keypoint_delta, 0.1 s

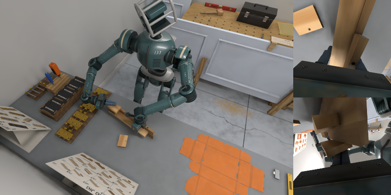R -212 930 643, 99 12 -12, 12 -1 99, 2. L -29 1004 486, 0 100 0, 60 0 80, 58. Base. Camera 1067, 2 80 60, 100 -2 0

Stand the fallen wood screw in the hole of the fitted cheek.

R500501500498502482502502518 L500500500476500468524500532
